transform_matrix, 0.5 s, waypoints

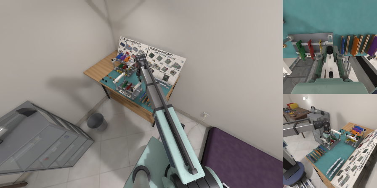R 525 558 163, 0 0 -100, 0 -100 0, 18. Base. Camera 15 210 826, 47 32 -82, 56 -83 0
matrix: 1.000 0.001 0.002 0.525 0.001 -1.000 0.003 0.558 0.002 -0.003 -1.000 0.163; gripper: 0.018
base: 0.000 0.000 0.000

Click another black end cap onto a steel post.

matrix: 1.000 0.001 -0.002 0.526 0.001 -1.000 0.001 0.559 -0.002 -0.001 -1.000 0.161; gripper: 0.031
